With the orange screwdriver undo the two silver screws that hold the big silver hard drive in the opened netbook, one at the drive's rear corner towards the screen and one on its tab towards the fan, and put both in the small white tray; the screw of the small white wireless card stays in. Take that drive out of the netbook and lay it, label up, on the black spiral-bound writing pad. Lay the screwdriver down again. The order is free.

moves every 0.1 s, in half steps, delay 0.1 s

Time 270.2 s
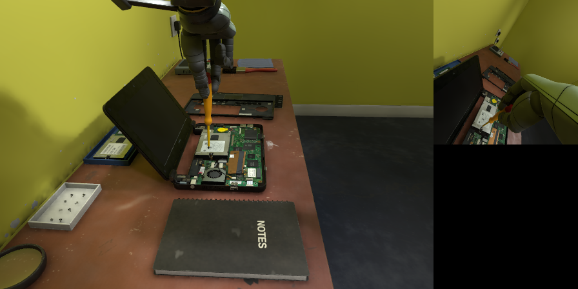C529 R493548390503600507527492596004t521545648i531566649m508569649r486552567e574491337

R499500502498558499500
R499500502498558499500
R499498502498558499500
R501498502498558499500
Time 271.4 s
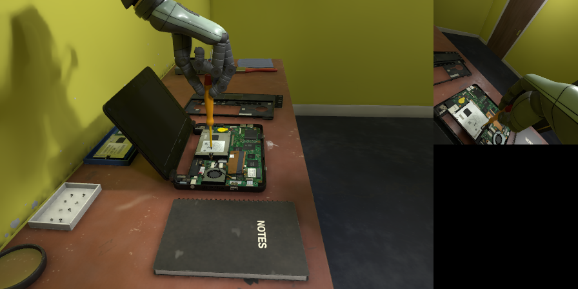C529 R493549391507600499599493508003t521545648i531566649m507568649r486552567e534462356

R500498500
Rt501513496i498493498m501493497
Rt500511497m501494497
hold
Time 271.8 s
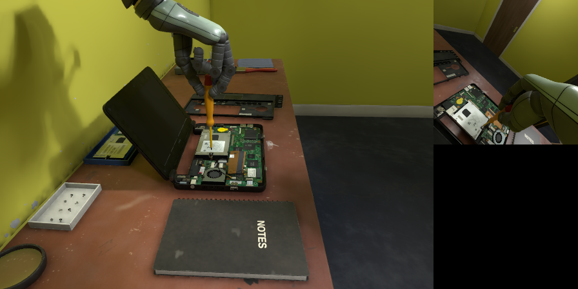C529 R493549391507600499600494505004t521545648i531566650m508568650r486552567e532459358

hold
R499502496
R498504492
hold
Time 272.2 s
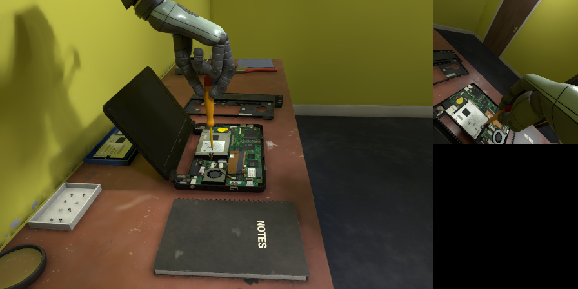C529 R493549391507600498600494505004t521544648i531566650m508569650r486552567e532459358

hold
R500500500
hold
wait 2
R498500501
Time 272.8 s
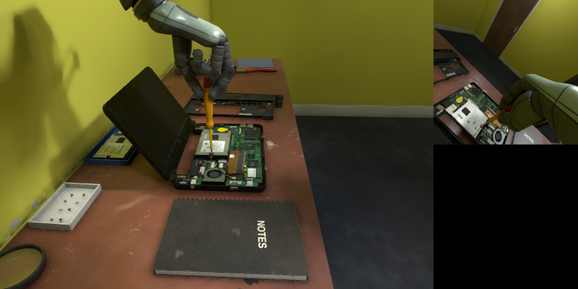C529 R493550390507600498600494505004t521544648i531566650m508569650r486552567e532459357

hold
hold
hold
hold
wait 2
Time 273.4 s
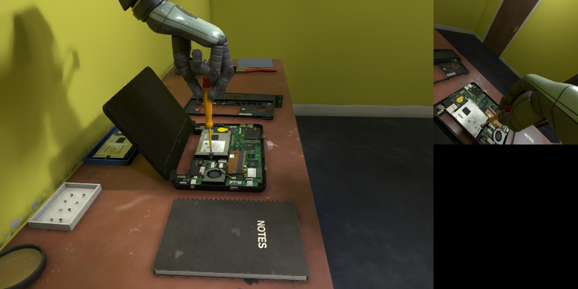C529 R493550390506600498600494505004t521544648i531566650m508569650r486552567e531458358

R500498500
hold
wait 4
R502504499
R502506499
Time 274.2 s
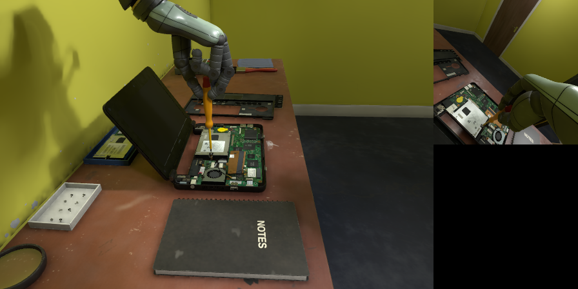C529 R492550390507600498600494505004t521544648i531566650m508569650r486552567e531458358

R500504500
Rt500514495
Rt500516494i498492496m499492496
Rt500517493i497491496m499491496
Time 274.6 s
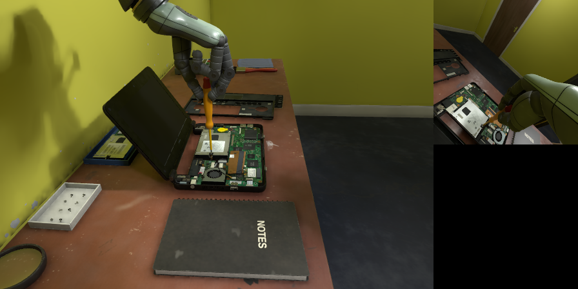C529 R493550390507600499600493505004t521544648i531566650m508569649r486552567e530456358

hold
Rt501516494
Ri498491497
R500500500
R500496500
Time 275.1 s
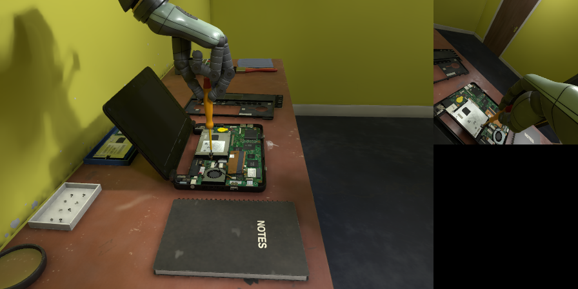C529 R493550390507600498600493505004t520545648i530566650m507569649r486552567e530457358

Rt501514496i498492497m500492497
Rt500511497i498493498m501494498
hold
hold
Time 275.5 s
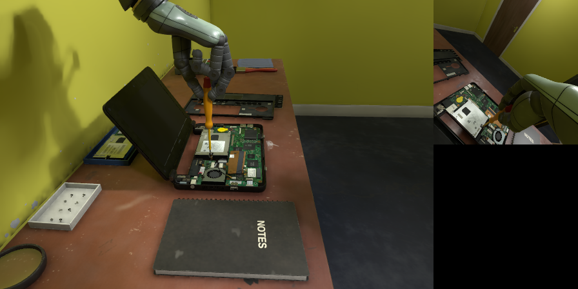C529 R493550390507600498600494505004t520545648i531567650m507569650r486552567e531458358

Rm500493497
hold
hold
R502500499
R504498501
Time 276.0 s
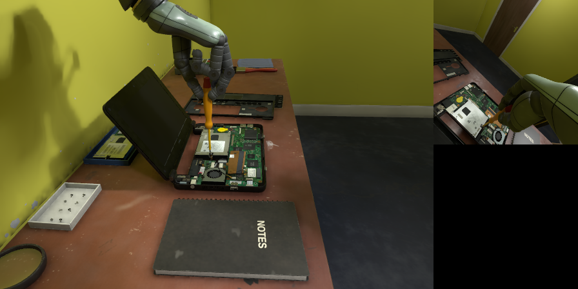C529 R493550390507600498600494505004t520544648i530566650m508569650r486552567e531458358

hold
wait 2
R500500500
hold
hold
